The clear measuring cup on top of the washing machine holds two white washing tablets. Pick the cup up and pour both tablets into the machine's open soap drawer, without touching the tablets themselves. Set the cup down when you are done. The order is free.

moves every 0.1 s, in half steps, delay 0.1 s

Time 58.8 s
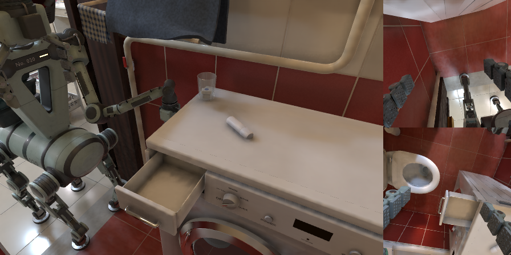C535 R425555366500600500548500588116e375518431 L477668474500600500452500413116e399639480

hold
R508502499497498499500
R523504497493494499500
R546508490487490499500
R567512483480484498500
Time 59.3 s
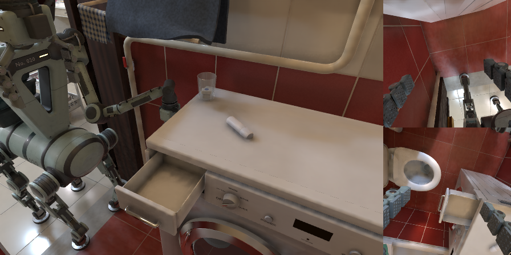C535 R430556365501600494545505589116e377520431 L477668474500600500452500413116e399639480

R581516475474482495500
R586516471469480493500
R582516468469480493500
R577514466469480493500
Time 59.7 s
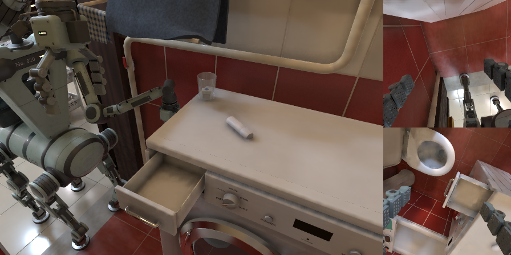C535 R446559360505597477533521592116e382526429 L477668474500600500452500413116e399639480

R575514463467482494500
R574512463466482492500e520528496
R571512462466480492500e519526499
R569510463467482494500e517532495
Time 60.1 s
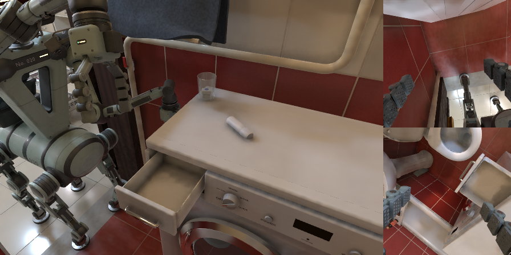C535 R464563351515587453520544588116e388536426 L477668474500600500452500413116e399639480

R567512464467482494500e519534499
R565512464466482492500e519532505
R564510465466482492500e517532504
R562508468465482495500
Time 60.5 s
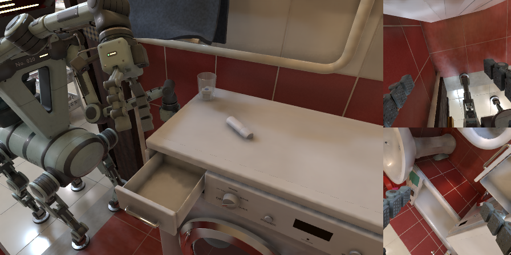C535 R476565345524575438512561578116e391542424 L477668474500600500452500413116e399639480

R559508469465482495500
R558508472467480494500
R556508473467480494500
R555508475467482494500
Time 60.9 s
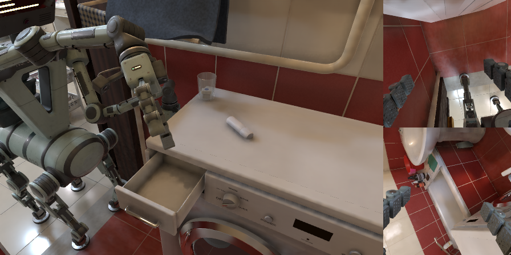C535 R491568338537555425504580560116e395552424 L477668474500600500452500413116e399639480

R553508481468482496500
R549508482466480497500
R546508485466480497500
R546506490468480496500
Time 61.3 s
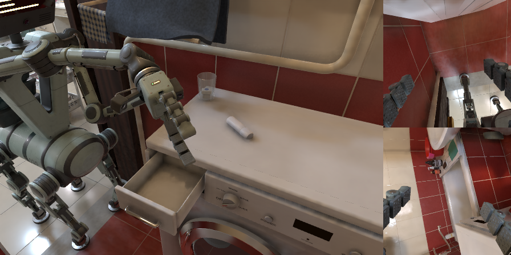C535 R501570334549535420498592539116e397560423 L477668474500600500452500413116e399639480

R544506491468478496500
R539506495469478498500
R535508501469478498500
R535508505469478498500
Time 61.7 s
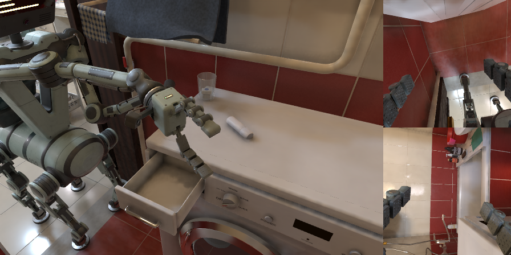C535 R510571334563515424495599516116e399568423 L477668474500600500452500413116e399639480

R532508509470478500500
R529506512470478500500
R524506516470478501500
R521508519472478501500
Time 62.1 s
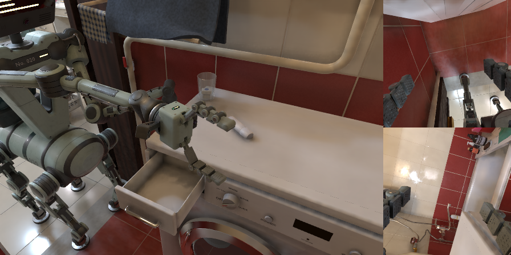C535 R516573336573501432494600495116e399575422 L477668474500600500452500413116e399639480

R518506523472478501500
R513508527471478503500
R511506532471478503500e496556502
R508504536470478501500e494552500
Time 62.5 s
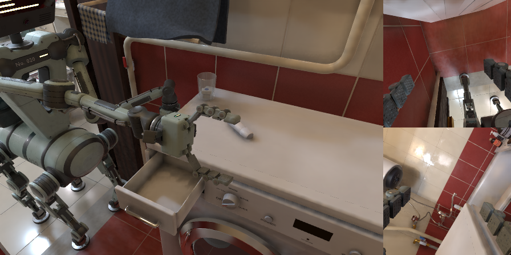C535 R520575341584490446494596473116e399586422 L477668474500600500452500413116e399639480

R503504538470478501500e495548504
R500506541471476503500e493544505
R499506546472476505500
R495506545471478503500
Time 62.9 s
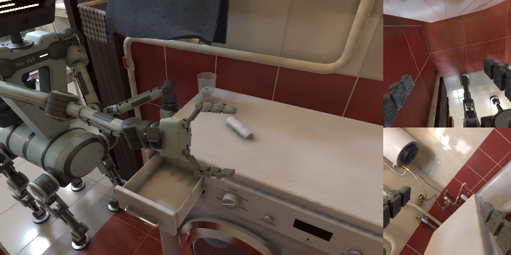C535 R521576352593482467499586450116e398598424 L477668474500600500452500413116e399639480

R492508549471478503500
R489506552471478503500
R488506555471476503500
R487508557471476503500e488536498
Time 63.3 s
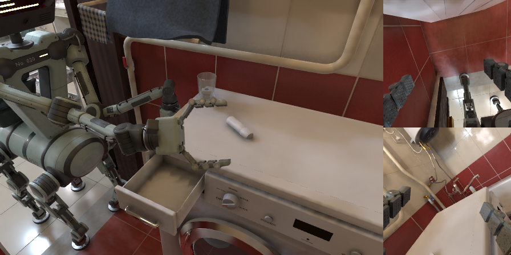C535 R519577362597480485505575434116e397603426 L477668474500600500452500413116e399639480

R483508559471478503500e486544493
R482508561471476503500e479546485
R480506562473476502500e478542479
R476508564473476502500e477540481
